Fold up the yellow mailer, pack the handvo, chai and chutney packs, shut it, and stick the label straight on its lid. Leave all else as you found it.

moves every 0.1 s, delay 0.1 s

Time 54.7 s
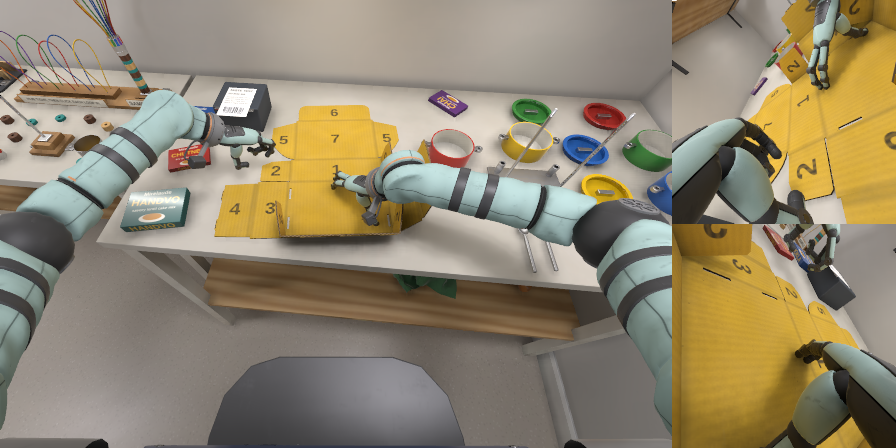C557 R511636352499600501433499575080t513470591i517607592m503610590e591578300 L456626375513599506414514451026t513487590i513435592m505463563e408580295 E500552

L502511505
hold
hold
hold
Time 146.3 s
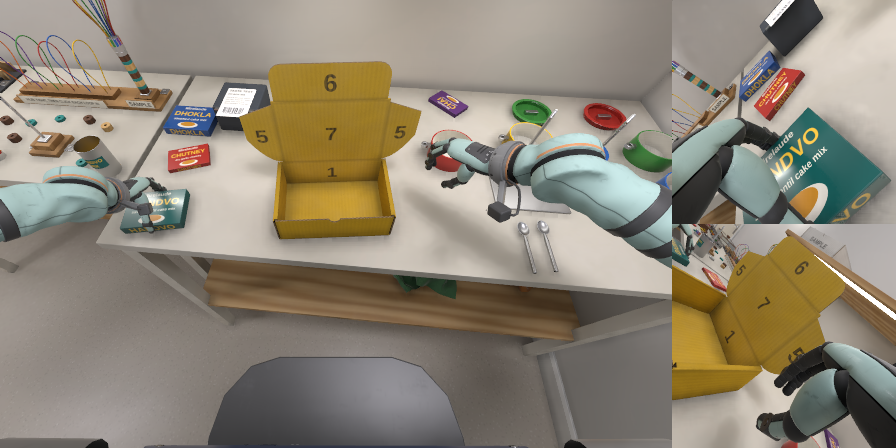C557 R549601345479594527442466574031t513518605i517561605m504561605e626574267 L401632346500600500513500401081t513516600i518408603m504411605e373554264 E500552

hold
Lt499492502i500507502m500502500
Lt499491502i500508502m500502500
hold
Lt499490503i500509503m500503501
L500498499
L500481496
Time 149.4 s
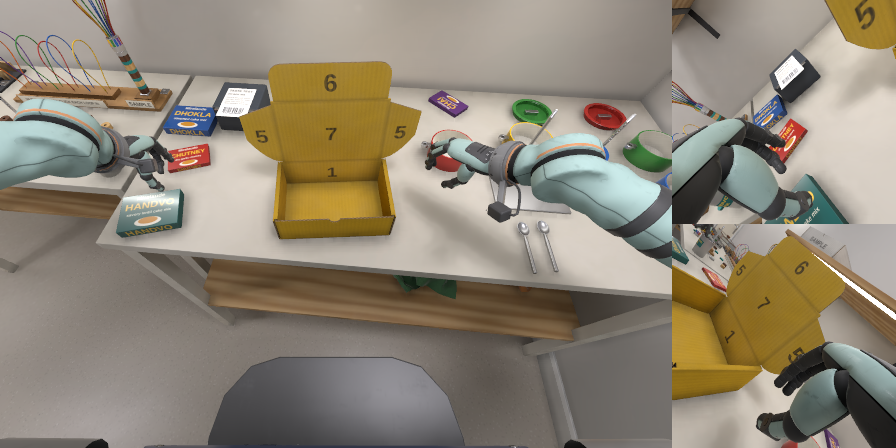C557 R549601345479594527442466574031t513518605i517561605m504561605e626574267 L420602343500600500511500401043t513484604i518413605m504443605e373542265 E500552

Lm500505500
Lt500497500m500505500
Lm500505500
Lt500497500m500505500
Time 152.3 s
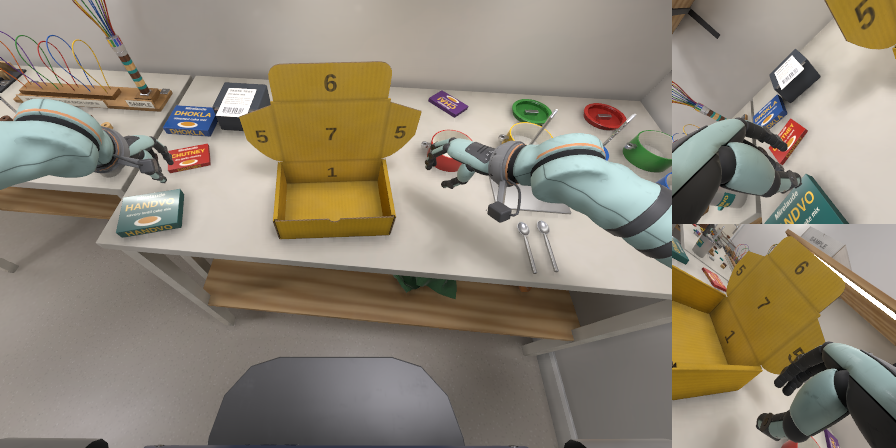C557 R549601345479594527442466574031t513518605i517561605m504561605e626574267 L420602343500600500511500401011t513463605i518421605m503458606e373542265 E500552

Li500505500
Li500505500
Li500505500
Li500505500
Li500505500
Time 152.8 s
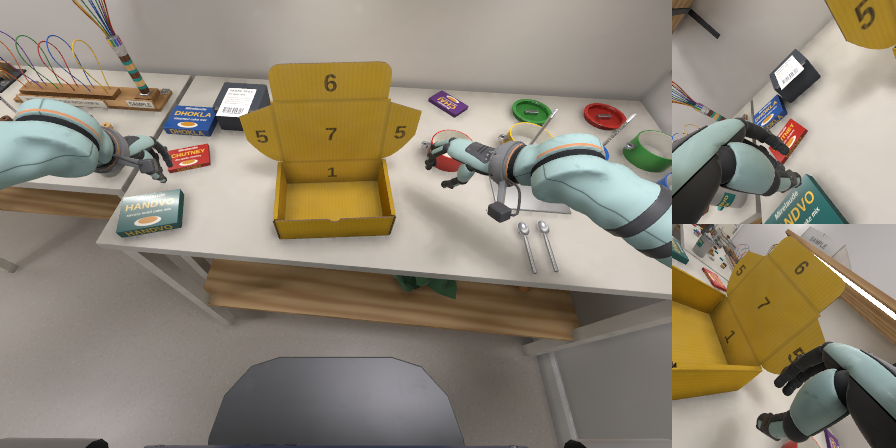C557 R549601345479594527442466574031t513518605i517561605m504561605e626574267 L420602343500600500511500401008t513463605i518428605m504458606e373542265 E500552

Li500505500
Li500505500
Li500505500
L500499499t500507500i500516500m500491500
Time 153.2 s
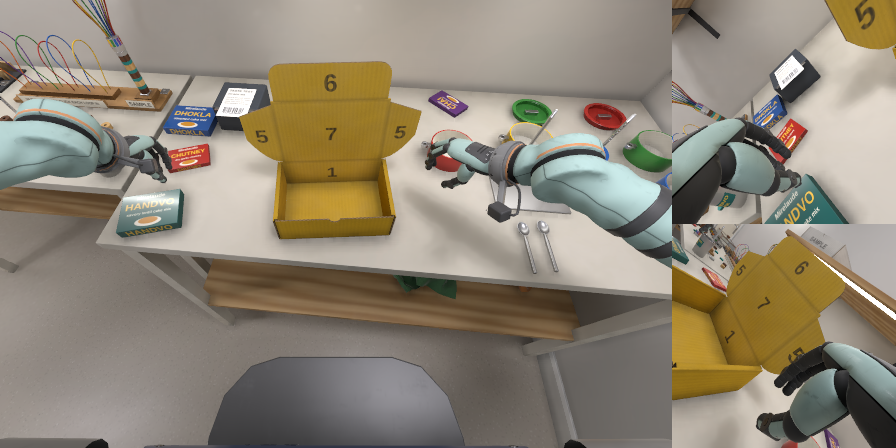C557 R549601345479594527442466574031t513518605i517561605m504561605e626574267 L420602343500600500511500401005t513463605i518434605m504458606e373542265 E500552

L496502499500499500500t500515500i500509500m500489500
L492506499t500520500i500500499m500483500
L489508498500498500500t500521500i500488500m500483500
L489508498t500520500i500483500m500481500
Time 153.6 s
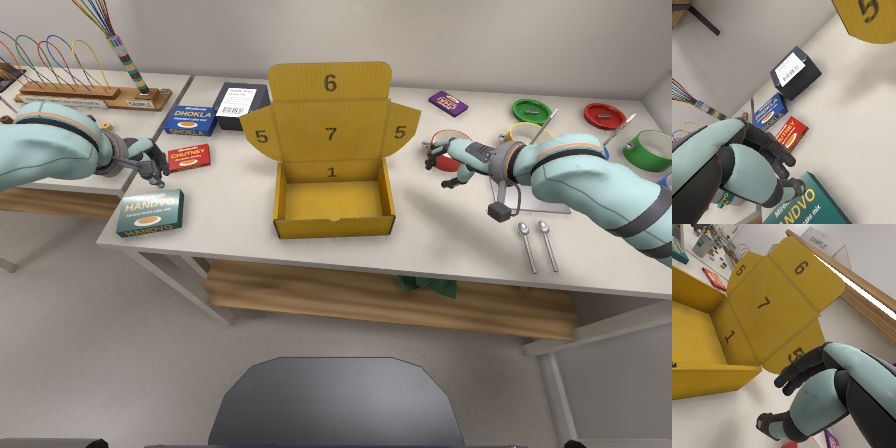C557 R549601345479594527442466574031t513518605i517561605m504561605e626574267 L418604343500600500512500401018t513475605i518443605m504447606e373542265 E500552

L490508499500498500500t500519499i500482500m500480499
L489508499500498500500t500519500i500482500m500480500
L489508499501498500500t500519498i500483498m500480499
L490508498t500518495i500484495m500481496
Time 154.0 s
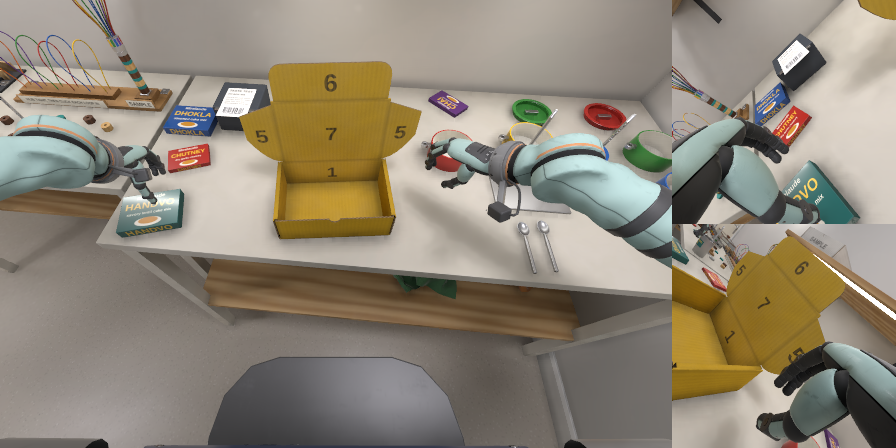C557 R549601345479594527442466574031t513518605i517561605m504561605e626574267 L412609343500600500516500401071t513502605i518418606m504420606e372543263 E500552

L490508498500499500500t500517492i500484491m500485494
L489508499500498500500t499516491i500485490m500485491
L489508499500498500500t498510493i500490493
L490508499500498500500t500505496
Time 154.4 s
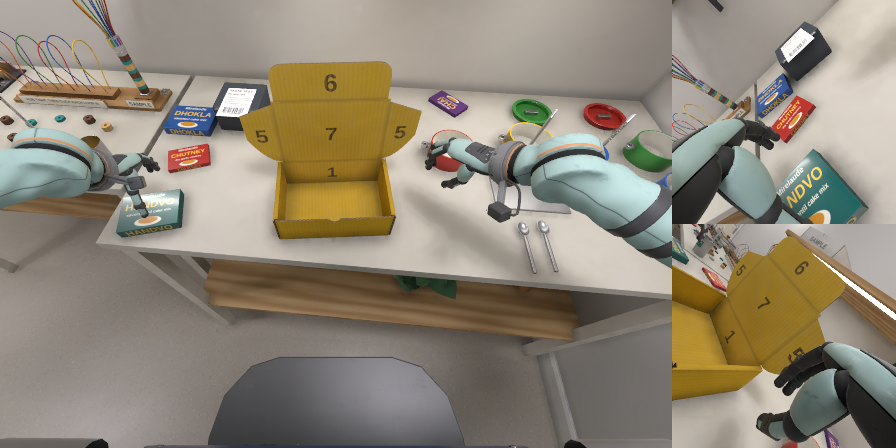C557 R549601345479594527442466574031t513518605i517561605m504561605e626574267 L408613343500600500518500402081t512522597i518400597m504400598e371544261 E500552

L490508498500498500500i500498499
L490508498500498500500
L490508499
L490508499500498500500
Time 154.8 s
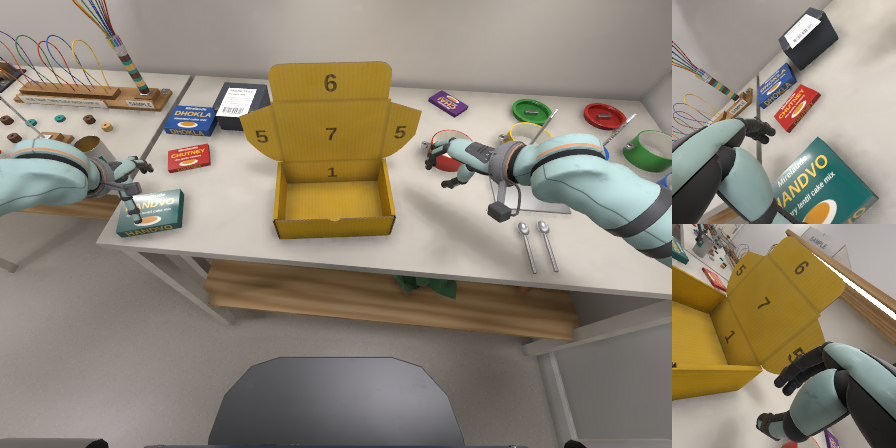C557 R549601345479594527442466574031t513518605i517561605m504561605e626574267 L403617343500600500521500402081t513525594i518396594m504396596e371545260 E500552

L490508499
L490507499500498500500
L494504498
hold
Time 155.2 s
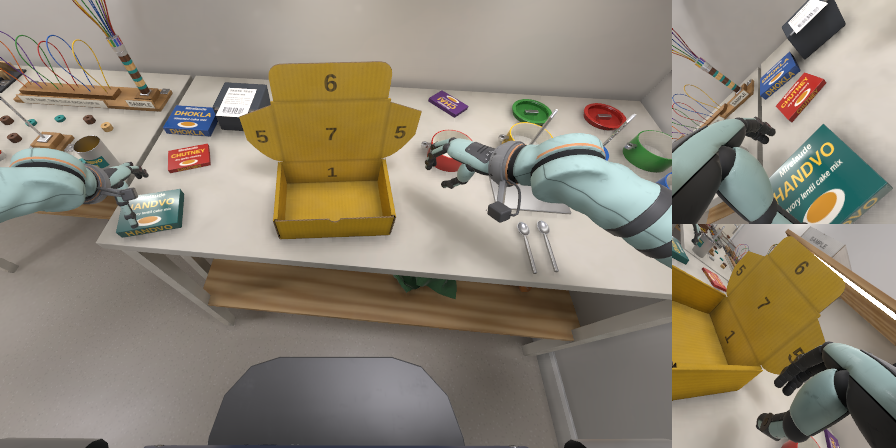C557 R549601345479594527442466574031t513518605i517561605m504561605e626574267 L399621342501600500523500403081t513525594i518396594m504396596e371546260 E500552

hold
hold
L500507500
L500516501
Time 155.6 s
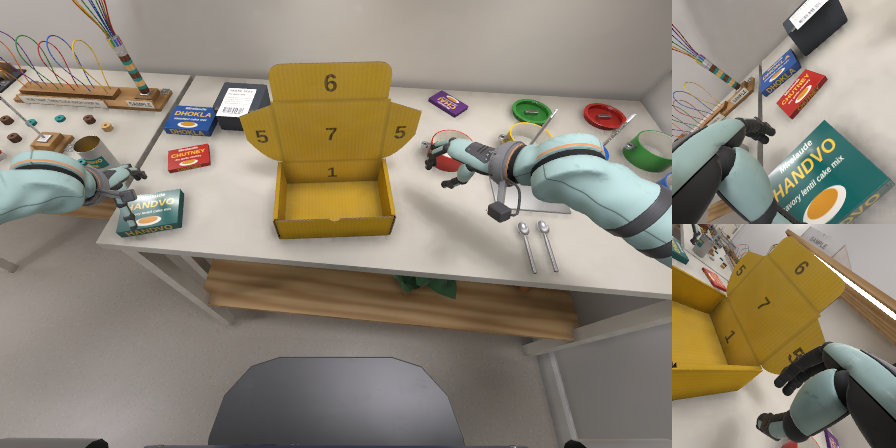C557 R549601345479594527442466574031t513518605i517561605m504561605e626574267 L398623342500600500523500403081t513525594i518396594m504396596e371548260 E500552

L500519501
L500517501
L500513500
L500510499
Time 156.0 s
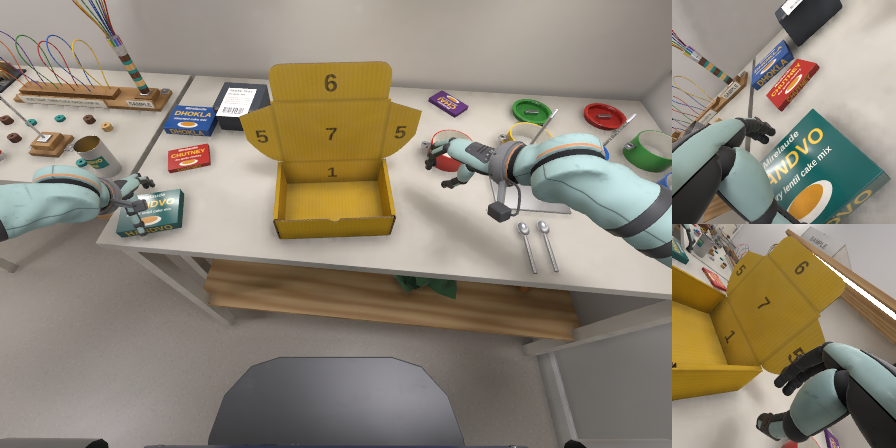C557 R549601345479594527442466574031t513518605i517561605m504561605e626574267 L398631343501600499523499403081t513525594i518396594m504396596e372553261 E500552

L501505499
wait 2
Lt500498501i500502501m500502502
Lt500496503i500504503m500504504
Lm500504504
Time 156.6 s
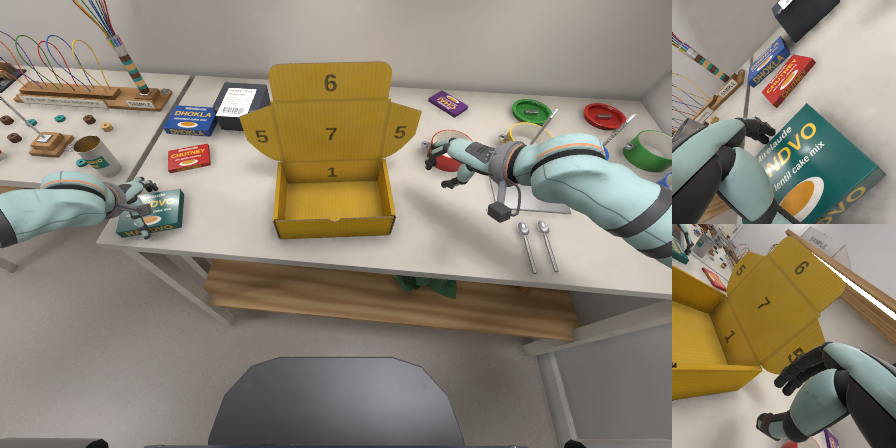C557 R549601345479594527442466574031t513518605i517561605m504561605e626574267 L398633343501600500523500403081t513525595i518397595m504397597e372554262 E500552

Li500503503m500505504
Li500504503m500506503
Lt500498501i500505503m500507503
Lt500498501i500506503m500506503
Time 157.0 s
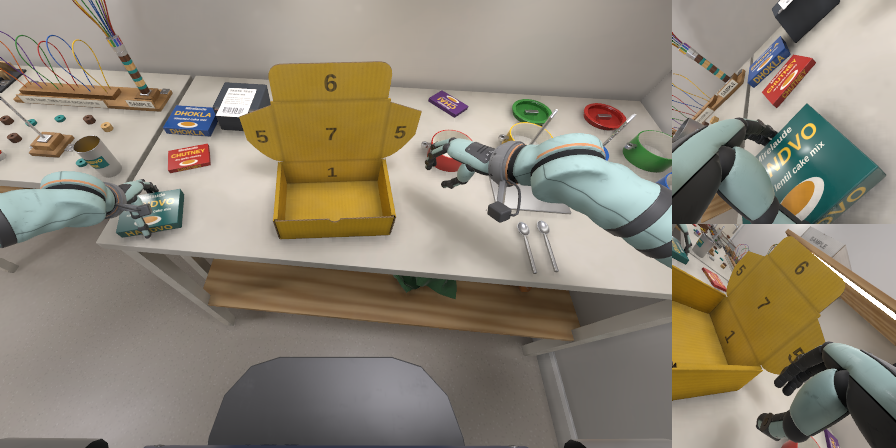C557 R549601345479594527442466574031t513518605i517561605m504561605e626574267 L398633343501600500523500403081t513521597i518402599m504403601e372554262 E500552

Lt500496502i500505503m500505503
Lt500497502i500504503m500505503
Lt500497502i500498499m500505502
Lt500497502m500506501
